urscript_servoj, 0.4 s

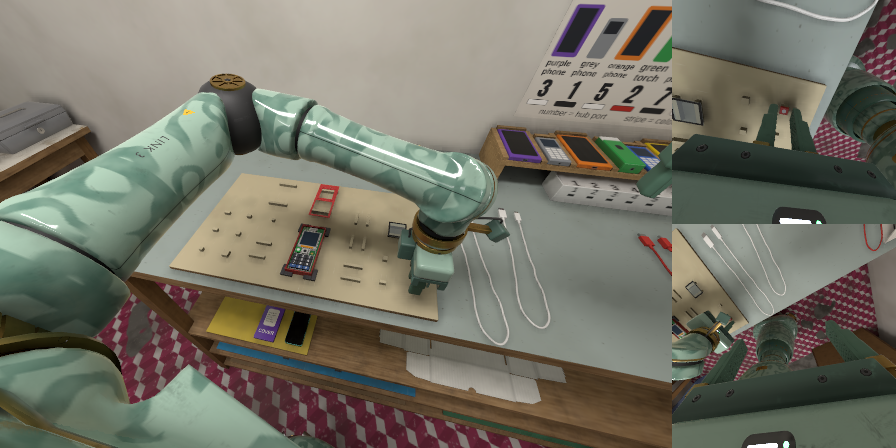R joints 143 38 -105 96 -98 121 -165, 471 -190 297, 0 0 -100, 0 -100 0, 110. L joints 104 17 -100 103 120 -97 41, 446 23 38, 0 0 -100, -96 -28 0, 19. Torso joints 254. Base. Head 28 47. Camera 172 37 438, 60 32 -73, 47 -88 0
servoj([2.4935, 0.6637, -1.8397, 1.6840, -1.7159, 2.1103, -2.8825]) # right
rq_move(0) # right
servoj([1.8172, 0.2988, -1.7385, 1.8060, 2.0935, -1.6862, 0.7234]) # left
rq_move(212) # left
set_torso([0.254])
set_base([0.000, 0.000, 0.0000])
set_head([0.4894, 0.8190])

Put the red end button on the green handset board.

servoj([1.8082, 0.2937, -1.7443, 1.8064, 2.0739, -1.6826, 0.7213]) # left
rq_move(218) # left
set_base([0.000, 0.000, -0.0001])
set_head([0.4879, 0.8184])
